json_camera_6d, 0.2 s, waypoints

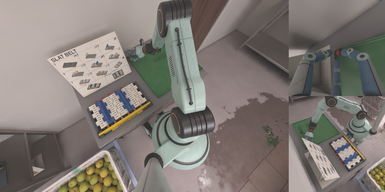R -116 -357 840, -78 -2 62, 54 48 69, 27, tips 0 -22 146, 19 11 146, -19 11 147. Base. Head -34 68. Camera 1481, 0 -38 -92
{"arm": {"position": [-0.116, -0.357, 0.840], "rotation": [0.311, -0.878, 0.363, 0.541, 0.478, 0.693], "gripper": 0.027, "thumb": [0.000, -0.022, 0.146], "index": [0.019, 0.011, 0.146], "middle": [-0.019, 0.011, 0.147]}, "base": [0.000, 0.000, 0.000], "head": [-0.588, 1.181]}

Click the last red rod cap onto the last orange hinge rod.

{"arm": {"position": [-0.126, -0.357, 0.845], "rotation": [0.310, -0.879, 0.362, 0.541, 0.476, 0.693], "gripper": 0.027, "thumb": [0.000, -0.021, 0.146], "index": [0.019, 0.011, 0.146], "middle": [-0.019, 0.011, 0.146]}, "base": [0.000, 0.000, 0.000], "head": [-0.586, 1.180]}
